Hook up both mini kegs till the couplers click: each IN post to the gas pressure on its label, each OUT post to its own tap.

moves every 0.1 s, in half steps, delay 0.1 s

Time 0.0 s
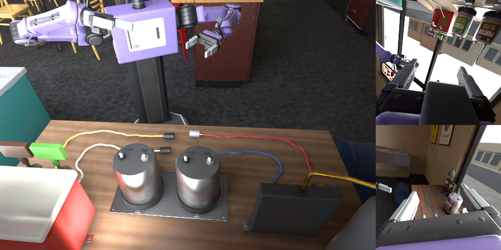C543 R439581460588507454460461417094e315603511 L501624498437507422578512438094e556629621

hold
B505500500
B516500500
B531500499
B545500499
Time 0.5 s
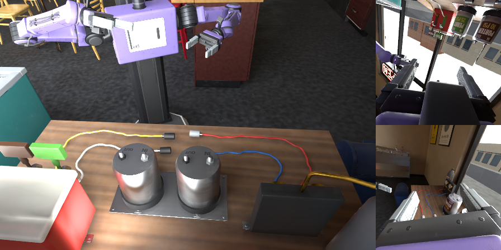C543 R440580455588507453459460418094e317603506 L503623493437507422578511438094e558629615

B555500498
B559500498
B557500498
B550500499
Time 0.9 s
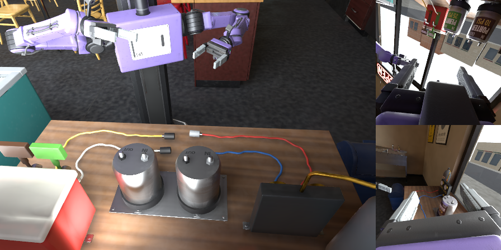C543 R448581431588507453459461417094e324603484 L510624469437507423577512438094e566629593

B539500499
B524500499
hold
hold
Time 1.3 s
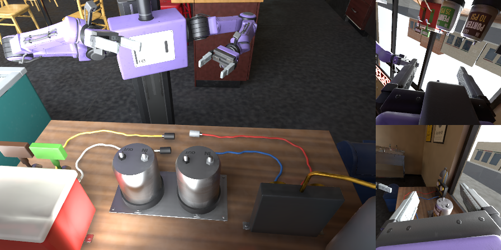C543 R452581420588507453459461417094e328603474 L514624457437507423577512438094e570629581

hold
hold
hold
hold
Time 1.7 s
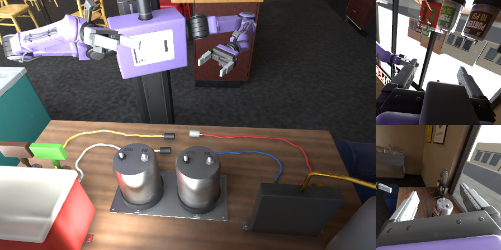C543 R451581421588507453459461418094e328603474 L514624459437507423577512438094e570629582

hold
hold
hold
hold
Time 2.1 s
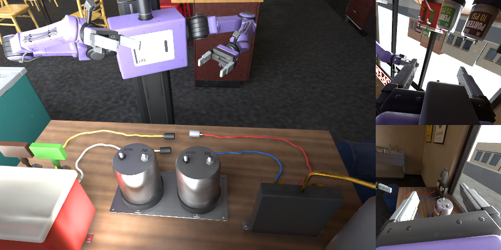C543 R451581421588507453459461418094e328603474 L514624459437507423577512438094e570629582

L498502492501502497500
L494506487503506493500
L488512472508512486500
L483520457511518479500
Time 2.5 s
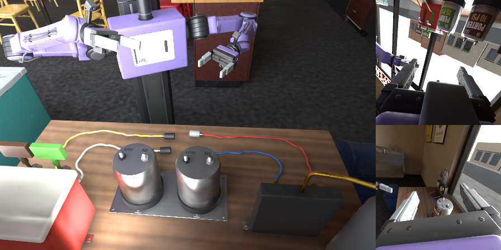C543 R451581421588507453459461418094e328603474 L513624457435509424576511436094e571628580

L478530443514524473500
L474536434514528468500
L471544429515530467500
L470550427514532466495
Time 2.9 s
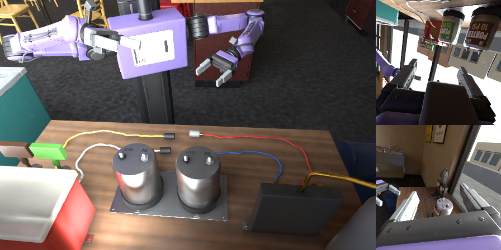C543 R451581421588507453459461418094e328603474 L509630446427528437566504425094e578617560

L469556430514532466500
L469560430514532466486
L470566432514532466500
L470572432515534467488
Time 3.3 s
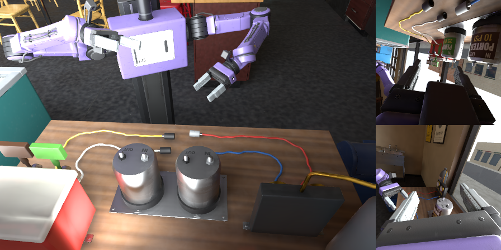C543 R451581421588507453459461418094e328603474 L504641434424547455550499414078e576608536

L470578434513534467500
L471582436511534468490e447494371
L473588439511534468500
L473592444509534469500
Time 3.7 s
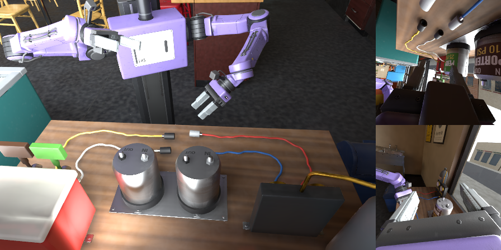C543 R451581421588507453459461418094e328603474 L499652424427562473533498406056e571605519

L475598447508536467500
L477602451506536468500
L480598459505534469500e419534409
L485588467503528475500
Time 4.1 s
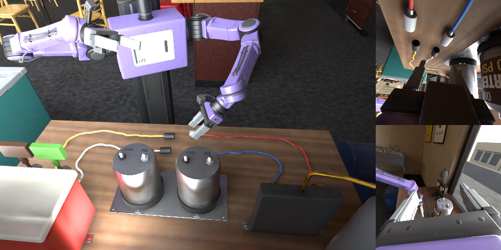C543 R451581421588507453459461418094e328603474 L495669415436576492512499401056e558608500

L489568478502522480500
L496548486501514486500
L498526492
hold
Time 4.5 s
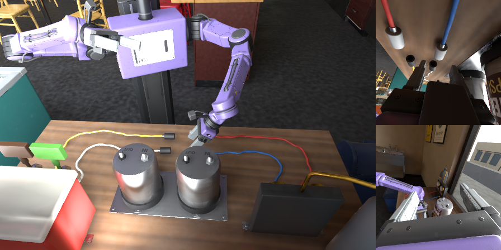C543 R451581421588507453459461418094e328603474 L493681411445583501499500400056e546614489

hold
L500500500500500500500
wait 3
R503512498502500503500 L498514501
R511526496505498509500 L496530500
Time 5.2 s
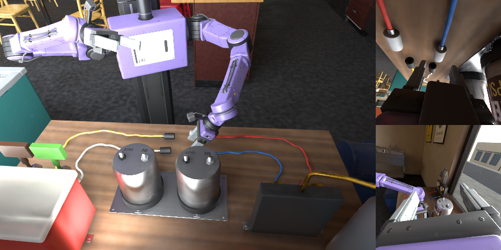C543 R451581421588507453459461418094e328603474 L493681411445583501498500400056e546614488

R520556490511496514500 L494546501
R528582485515494521500 L493552500
R534612482521494527500 L493546500
R536630483523492530489 L496536500500502500490
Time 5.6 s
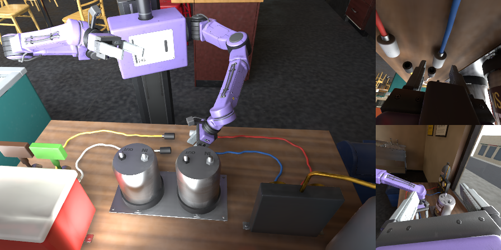C543 R454590419588518456464463414094e330600471 L492689411445583501498500400056e544618487

R535642484524492532500 L497522499
R531646486524492532487 L498514501500500500460
R526648489521490531500 L500506500499500498460
R523650491523490530489 L500502500499500498490
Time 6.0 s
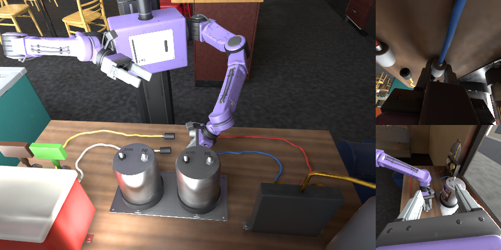C543 R460614416584540464475470408072e336596465 L491692411445583501498500400028e544619487

R520650490523490530500 L500502500500500500490
R518650491524490532495 L500502500500500500490
R515648493522490533500 L500492500499502498500
R514648496522490533500 L500480500497504495500e504490502
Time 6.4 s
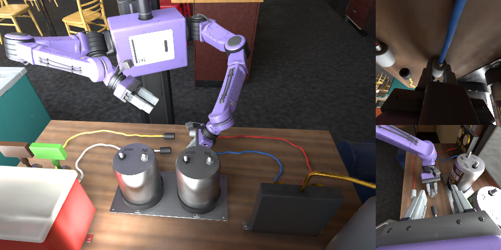C543 R464640415577558476486479403056e345596457 L491692411445583501498500400028e544619487

R511648498522490533500 L502458499493508492500
R509646499525488534500 L502440496488512488500
R505634501524488532500 L506422494484518482500
R503618501522490529500 L506414491478522476500
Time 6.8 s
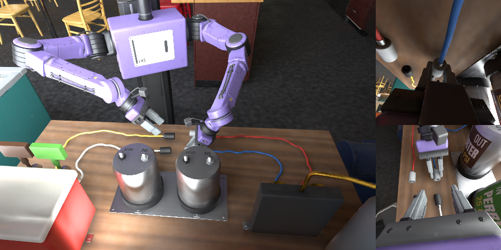C543 R466665414565575490495491401056e357599447 L491685411449586499493495400028e545613488

R501590502515494521500 L508412490476526472500e495436508
R501562502509496515500 L510414489473528472500e496444509
R501532502 L513418487473528472500
L514422485473528472500
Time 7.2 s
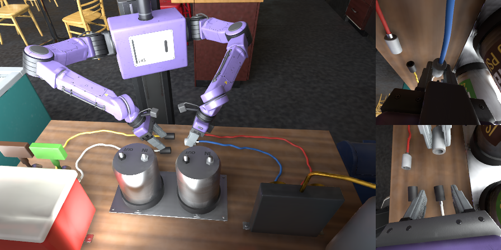C543 R466680415556583500500500400056e364602443 L493671409463593493476484404028e544603489

L515426482473528472500
R499498498500500500500 L514430480473526472500
L515434479473526472500
R500498500 L516438476473526472500
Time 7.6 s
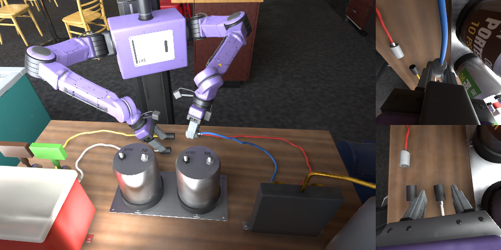C543 R466681414555584500500500400056e364602443 L495658406477596483458475413028e542594491

L519440474473528472500e494474509
L517444471473528472500
L519448470472526473500
R500500500 L520452467472526473500
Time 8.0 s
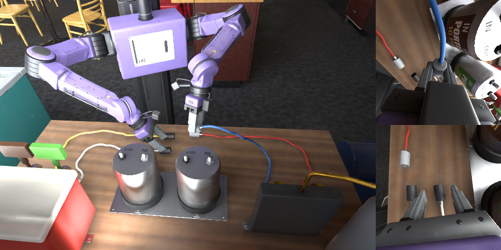C543 R466681414555584500500500400056e364603443 L499648401489595471440470425028e541590493

L519456465472526473500
L519458463472526473500
L517462459472526473500
L518466456471526471500e500498500
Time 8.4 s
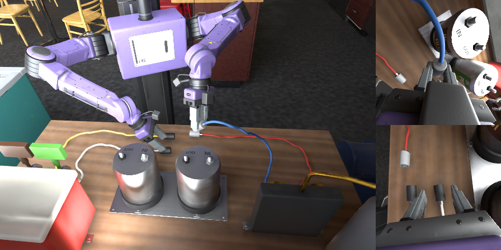C543 R466681414555584500500500400056e364603443 L502641395498590457425470441028e540587494

L518470452471526471500
L517474450471526471500
L517476447472526473500
L515480444472526473500
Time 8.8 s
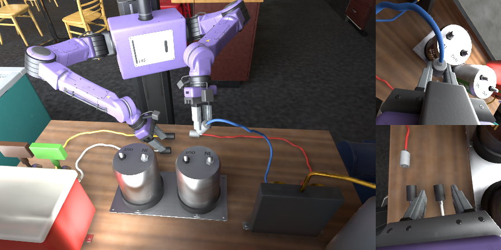C543 R466681414555584500500500400056e364602443 L505636387505582443413475458028e540588493

L513484441472526473500
L511488437471526471500
L511492433471526471500e492524484
L508494432469524472500e490528480
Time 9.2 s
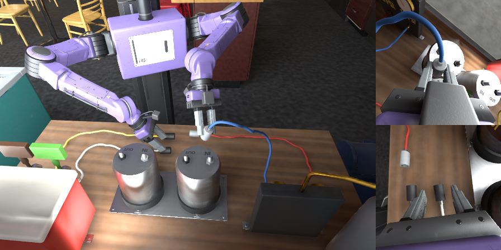C543 R466681414555584500500500400056e364602443 L507634377507570429404485475028e538590491

L507496435473522474500
L506498440475520478500
L504500453481516484500
L501500467486510488500
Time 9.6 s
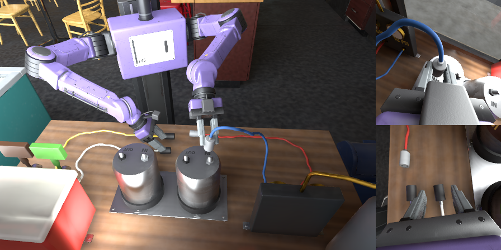C543 R466681414555584500500500400056e364603443 L508633366507558419401496489028e536595488

L499500482
hold
L500498500499502498500
L501500502
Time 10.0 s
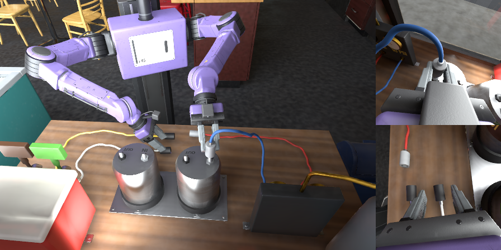C543 R466681414555584500500500400056e364603443 L508633363506554416400500492028e535596487

hold
hold
L501506502
L500514504
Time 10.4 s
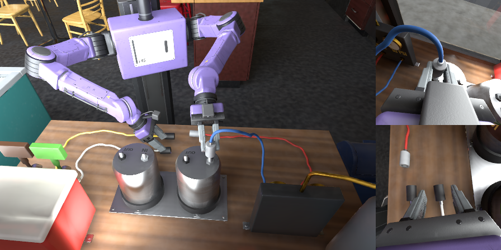C543 R466681414555584500500500400056e364603443 L508633363506554416400500493028e535596487

L500524504
L501530502
L501532502
L500532500
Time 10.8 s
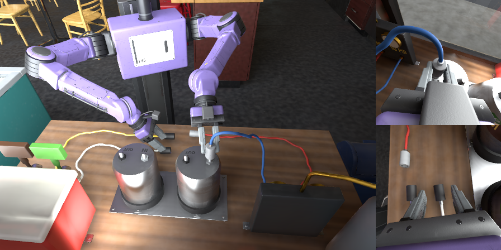C543 R466681414555584500500500400056e364603443 L509636363506554416400500493028e536596487

L500532500e504516495
L500540500
L500538500
L500542500
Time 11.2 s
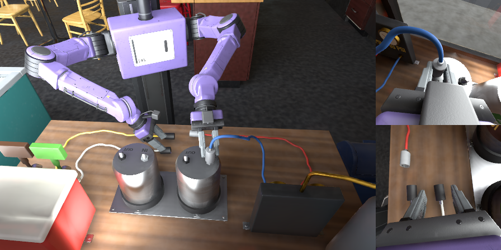C543 R466681415555584500500500400056e364602443 L508640363506552415400500493028e536598486

L500542500
hold
hold
hold
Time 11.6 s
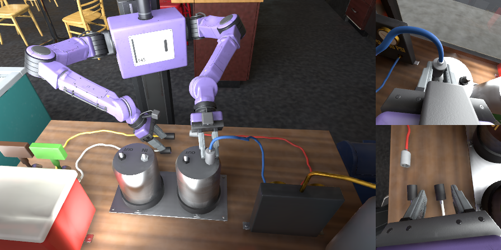C543 R466681415555584500500500400056e364602443 L508641363506551414400500493028e536599486

L500520500
L500508500
L500502500
L500498500
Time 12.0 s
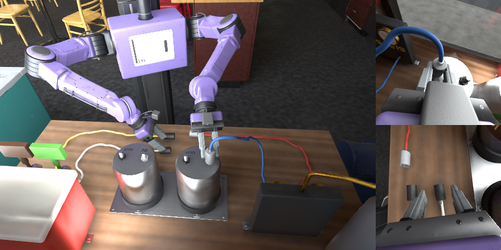C543 R466681414555584500500500400056e364602443 L508641363506552415400500493028e536598487

L501496502
hold
hold
hold
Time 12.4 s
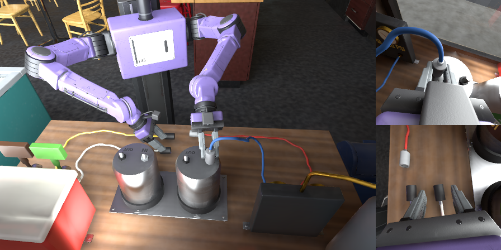C543 R466681414555584500500500400056e364602443 L508641363506553416400500493028e536598487

R503514501 L501496502500500500513
R505530501
R507546500 L501498502
R508552502500502500500
R505546501 L501496513500498500500
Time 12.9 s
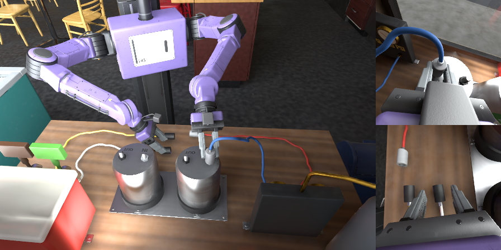C543 R467686414555584500500500400056e366605442 L508641363506553416400500493028e536598487

R505536501500502500490 L498496527501498502500
R503522501 L495498550506494506500e529480525
R503512501500500500460 L494498567511490510500
R500506500500500500460 L496496582517484516500
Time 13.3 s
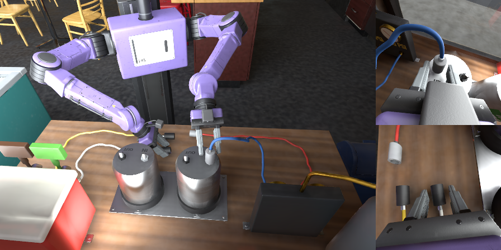C543 R468692414555584500499500400031e368607441 L508641368506555417400498491041e540594490

R500504500500500500490 L496498589523480519500
R500504500500500500490 L496504589526476524500
R500502500500500500490 L493510586530472526500e518472529
R500494500499498503500 L493512581531470528500e516478526
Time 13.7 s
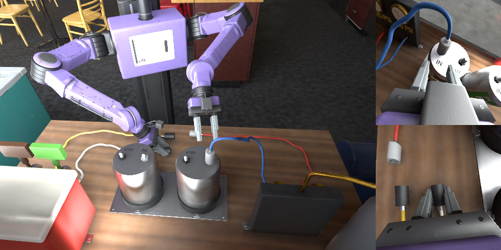C543 R468692414555584500499500400028e368607441 L507640383509565425403489479041e544588496

R498480501498496504500 L492514580531472528500e513482522
R497458499492492510500 L492516580531472528500e513484522
R496436498488488514500 L490518581531472528500e512486521
R495420496483484522500 L489520579531472528500e513488518
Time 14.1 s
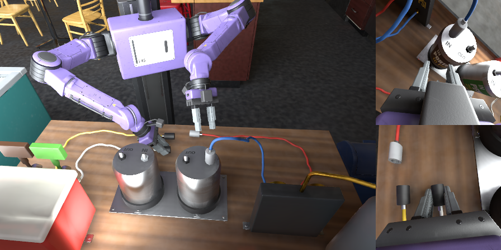C543 R468688414552585499502498400028e369603441 L506643396509578438411478460041e547585500

R493410492480480529500 L490524576531472528504e513492518
R489408490477478532500 L491528573531472528500
R487410489476476533500e534420526 L490532572532472530503
R483414487474474534500 L489532570532472530500
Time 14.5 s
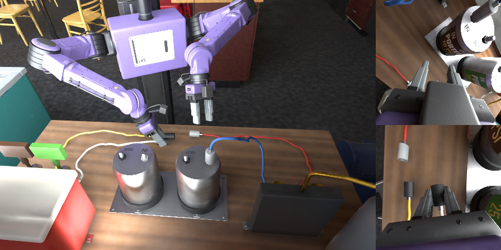C543 R466674413539592494515487402028e373591445 L505647409504589454423473442048e549584503

R481418484474474534500 L489534567530472531500
R480424482474474534500 L489538563529474529500
R479428480476476533500 L489540558529474529505e522518510
R476432480476476533500 L488544557531474528500e522524505
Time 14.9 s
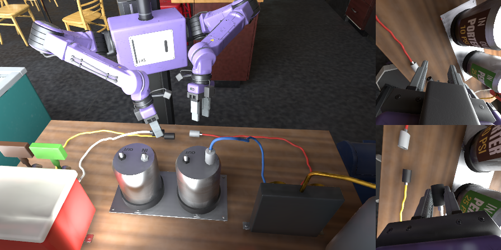C543 R463660410522596484533477408028e378579450 L503653420494595470438472426053e552585506

R475436478474476534500 L488546554531474528503
R473440474474476534500 L488550549532474530500
R473444472474476534500 L489552544529474529500
R471448468474476534500 L491556538529476529500
